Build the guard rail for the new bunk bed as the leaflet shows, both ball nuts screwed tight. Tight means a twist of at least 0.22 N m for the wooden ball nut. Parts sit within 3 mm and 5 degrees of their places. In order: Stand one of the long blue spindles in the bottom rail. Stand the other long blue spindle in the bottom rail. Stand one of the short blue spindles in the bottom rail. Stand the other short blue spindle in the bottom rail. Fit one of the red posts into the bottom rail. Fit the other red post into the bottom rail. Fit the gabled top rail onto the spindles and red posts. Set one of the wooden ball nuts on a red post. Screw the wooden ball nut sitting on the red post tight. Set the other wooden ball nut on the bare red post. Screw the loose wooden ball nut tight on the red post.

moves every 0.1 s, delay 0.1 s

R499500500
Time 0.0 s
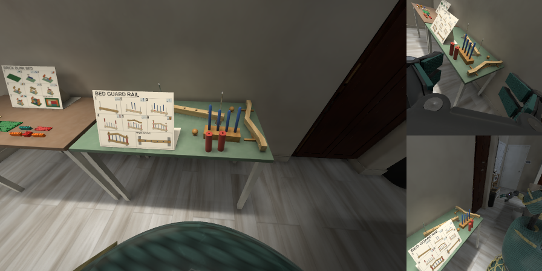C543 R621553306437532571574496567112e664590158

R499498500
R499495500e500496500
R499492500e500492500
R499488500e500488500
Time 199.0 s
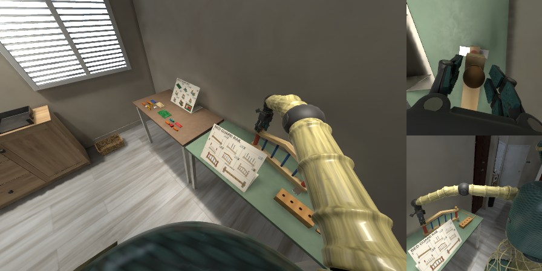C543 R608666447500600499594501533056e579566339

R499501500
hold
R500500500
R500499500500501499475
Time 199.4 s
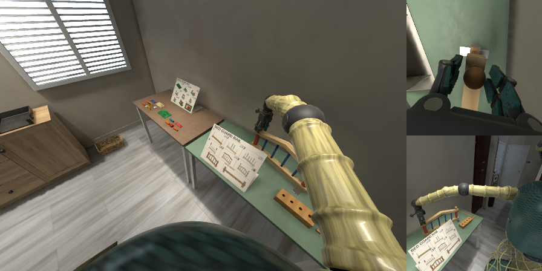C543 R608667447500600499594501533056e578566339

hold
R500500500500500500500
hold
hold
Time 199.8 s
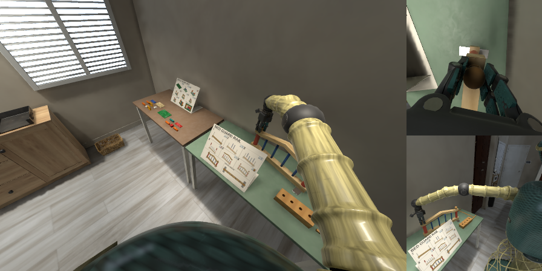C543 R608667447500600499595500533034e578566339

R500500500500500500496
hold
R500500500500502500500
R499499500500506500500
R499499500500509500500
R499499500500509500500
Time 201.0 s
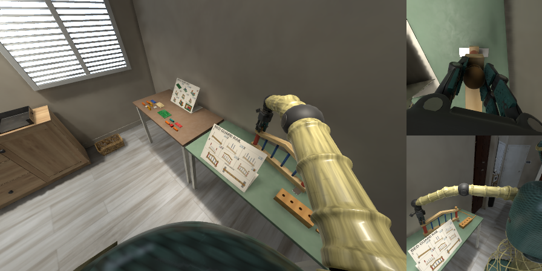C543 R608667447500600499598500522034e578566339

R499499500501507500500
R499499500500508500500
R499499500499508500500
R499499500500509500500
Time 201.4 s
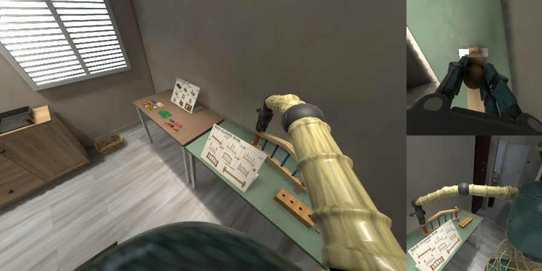C543 R608667447500600500599500515034e577565339

R499499500500509500500
hold
hold
hold
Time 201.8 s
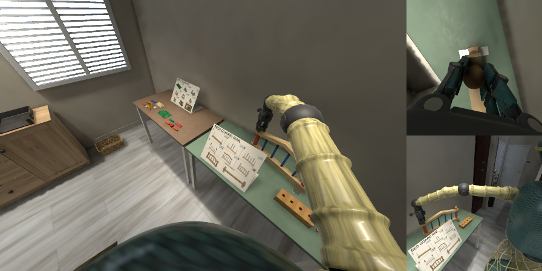C543 R608667447500600499600500505034e577566339

R499499500500501500522
hold
hold
hold
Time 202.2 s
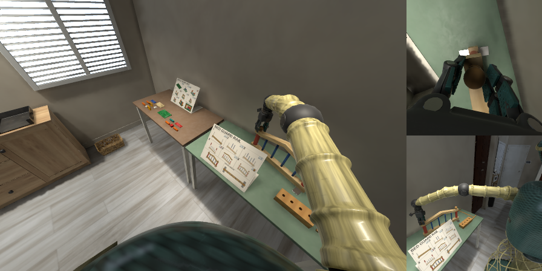C543 R608666448500600499600500505056e577566340

hold
hold
R500494500
R500486500
R500474499
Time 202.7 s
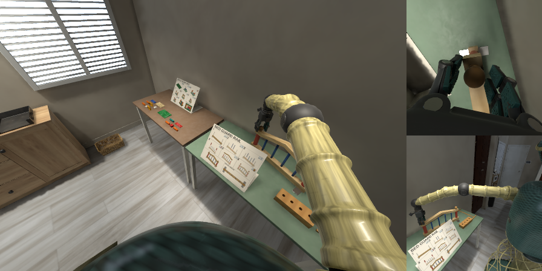C543 R608665447500600499600500504056e577565339

R499466496
R497463488
R494465479
R493468473
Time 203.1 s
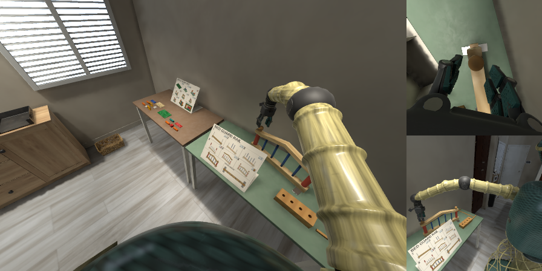C543 R607651444500600500600500504056e575551338

R493473472
R494481478
R496489487
R498496494
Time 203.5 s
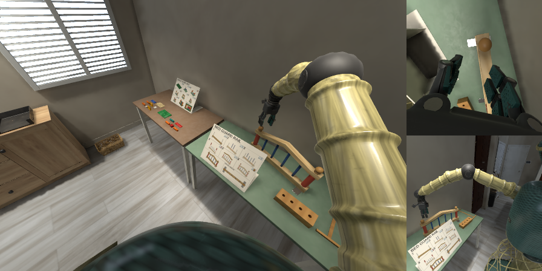C543 R605641434500600500600500504056e572529333

hold
hold
R500499500
hold
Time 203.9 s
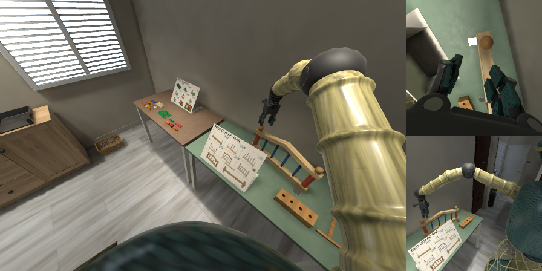C543 R604640433500600499600500504056e571526332

hold
hold
hold
hold
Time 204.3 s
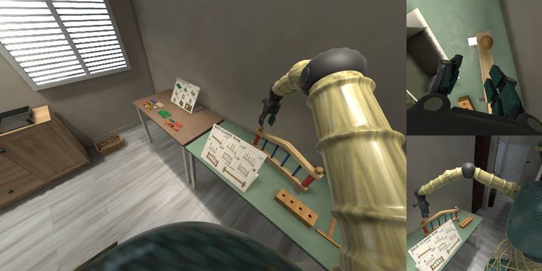C543 R604640433500600499600500504056e571526332

hold
hold
hold
hold
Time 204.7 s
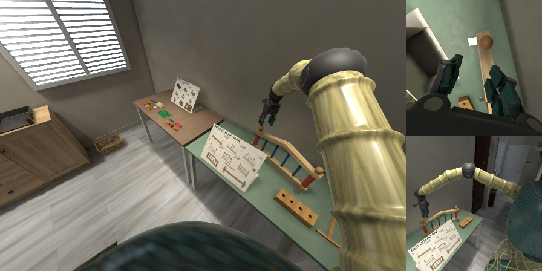C543 R604640433500600499600500504056e571526332

done
